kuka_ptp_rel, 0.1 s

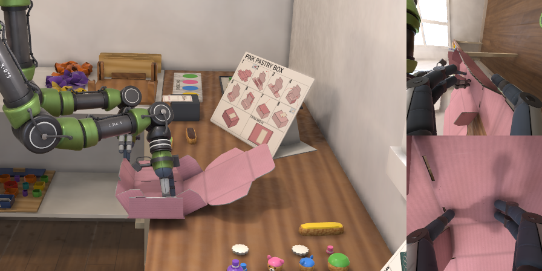R joints -31 15 77 -38 -104 -62, 525 -35 881, 15 3 -99, -3 100 2, 69, tips 0 -44 146, 12 43 147, -12 43 147. L joints 26 -7 94 30 -100 -111, 386 174 915, 3 -95 -30, -2 30 -95, 60, tips 0 39 145, 12 -38 146, -12 -38 146. Torso joints 737. Base. Camera 555 -1640 1690, 4 93 -36, 100 -3 3

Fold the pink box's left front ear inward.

R: GRIP(75.6)
L: GRIP(61.0)
